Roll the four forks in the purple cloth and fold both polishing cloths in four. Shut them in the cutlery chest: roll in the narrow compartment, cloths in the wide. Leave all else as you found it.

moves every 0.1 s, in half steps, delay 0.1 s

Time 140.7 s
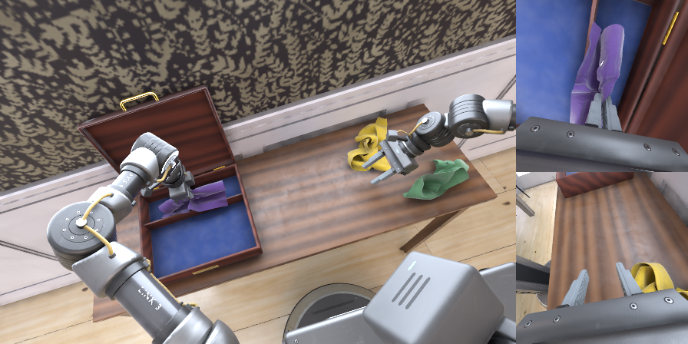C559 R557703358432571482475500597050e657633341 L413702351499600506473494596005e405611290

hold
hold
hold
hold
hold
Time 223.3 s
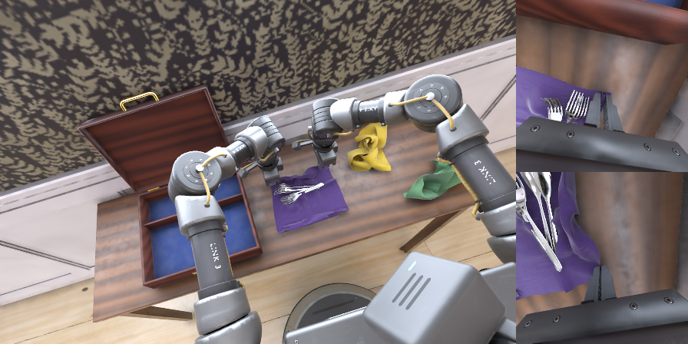C559 R524720379500600500475500597002e574623355 L480720368500600501478499598007e447625321

R500498518
R502498523 L499500502
R501500525
R503500526 L501502503
R503502526 L501502503
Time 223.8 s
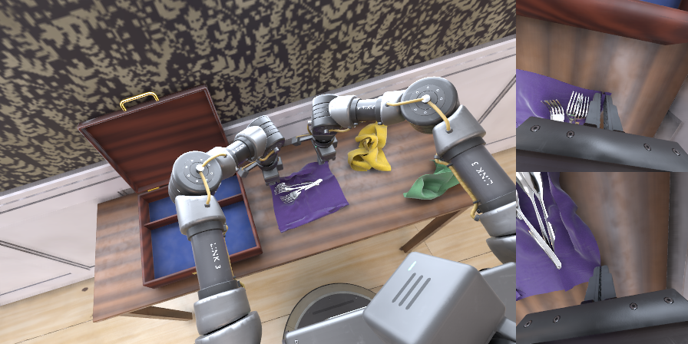C559 R524720385500600500474500597002e572624354 L479720368500600501478499598007e448625322

R502502523
R502504519 L499502502
R501502512
hold
hold
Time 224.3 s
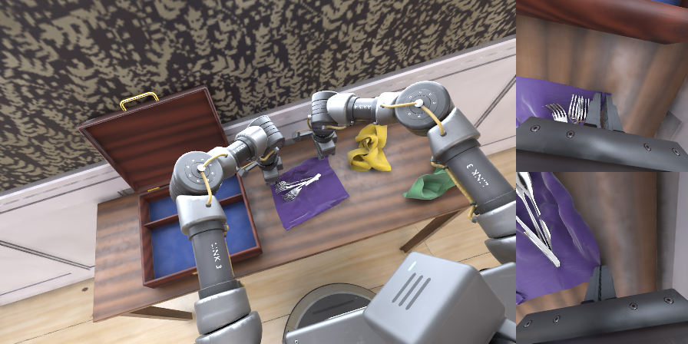C559 R524720389500600500475500597002e570625354 L479721368500600501478499598007e448625322

hold
L499500502500500500505
L500502504500500500511
L499502506
L499502506500500500506
L498500508
L498500508500500500507
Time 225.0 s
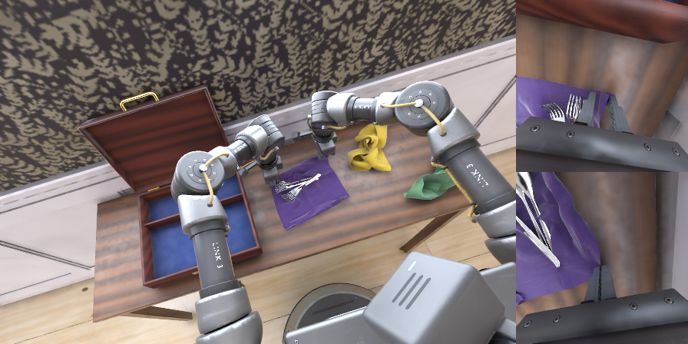C559 R524720389500600500475500597002e570625354 L479721370500600501478499598024e449626322

L497500507
L497502507500500500505e508496502
L498502508
L498500508500500500504
L498500508
